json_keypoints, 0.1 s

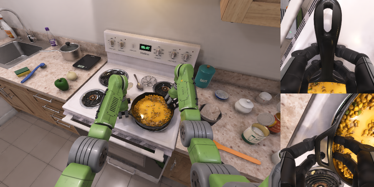R 620 -267 950, -2 6 -100, -13 99 6, 23, tips 19 -20 145, 18 19 144, -18 19 144, -18 -12 144. L 580 43 943, 0 0 -100, 99 13 0, 0, tips 18 9 144, 18 -1 143, -18 -4 145, -18 5 145. Base. Head -6 46. Camera 117 -9 1601, 69 -7 -72, -10 -99 0
{"right": {"points": [622.5, -274.3, 1069.8, 622.7, -288.3, 948.8, 617.1, -246.0, 951.4], "thumb": [18.6, -19.8, 145.3], "index": [18.4, 19.0, 143.7], "middle": [-18.4, 19.1, 143.6], "ring": [-18.4, -12.4, 143.5]}, "left": {"points": [580.1, 43.7, 1062.9, 589.6, 44.7, 942.9, 569.8, 42.1, 943.0], "thumb": [18.4, 8.7, 144.3], "index": [18.4, -1.1, 143.2], "middle": [-18.4, -4.4, 145.2], "ring": [-18.4, 4.6, 144.6]}, "base": [0.0, 0.0, 0.000], "head": [-0.105, 0.800]}

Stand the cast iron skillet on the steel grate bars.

{"right": {"points": [622.0, -270.6, 1073.3, 623.1, -284.1, 953.3, 619.6, -256.6, 953.4], "thumb": [18.5, 13.8, 126.6], "index": [18.4, -24.9, 117.6], "middle": [-18.4, -23.9, 119.5], "ring": [-18.4, 22.6, 121.5]}, "left": {"points": [579.4, 42.9, 1068.0, 589.2, 44.2, 948.0, 569.4, 41.6, 948.0], "thumb": [18.4, -21.0, 124.2], "index": [18.4, 37.4, 111.7], "middle": [-18.4, 38.7, 109.1], "ring": [-18.4, -36.4, 110.6]}, "base": [0.1, -0.1, 0.000]}
